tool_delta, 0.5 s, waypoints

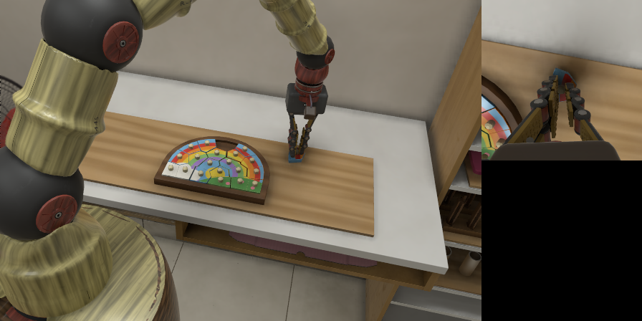R 188 751 902, -1 100 -1, 100 1 1, 10. Base. Camera 792, 4 67 75, 100 -5 0

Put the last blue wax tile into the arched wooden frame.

R500495465500500500490 B500500500
